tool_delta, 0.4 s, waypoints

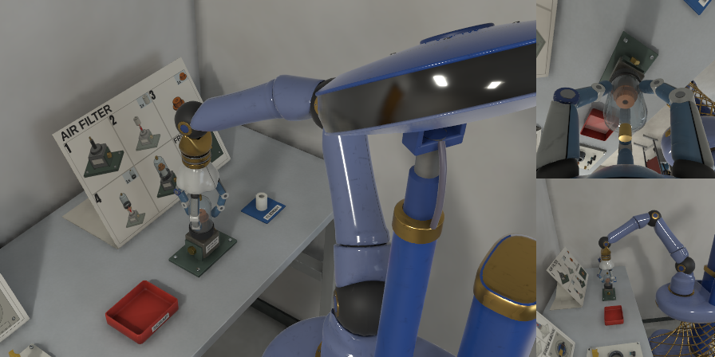R -148 1025 1143, 0 100 -1, 81 -1 -58, 45, tips 0 -30 146, 26 15 146, -26 14 146. Base. Camera 1138, 0 63 78, 100 0 0

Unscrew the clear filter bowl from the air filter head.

R501500500500500503487t500499500i501500500m499500500 B500500500
